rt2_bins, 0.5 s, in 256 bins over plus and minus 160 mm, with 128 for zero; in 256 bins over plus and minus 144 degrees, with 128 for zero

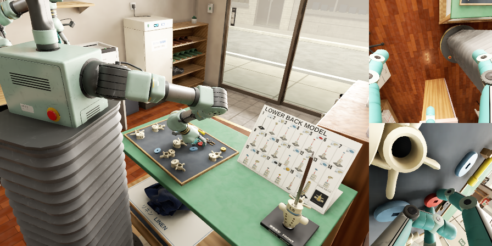R 500 -376 18, 53 -36 -77, 64 -43 64, 30, tips 0 28 102, 19 9 149, -18 9 149. L 344 295 454, 0 0 -100, 0 -100 0, 142, tips 0 82 147, 71 -41 147, -71 -41 147. Base. Camera -592 -663 778, 82 28 -49, 34 -94 3

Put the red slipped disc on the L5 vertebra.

0 125 112 175 128 128 125 230 128 128 128 128 128 128 128 128 128 128 128 128 128 128 128 0 128 128 128 128 128 128 128 128 128 128 128 128
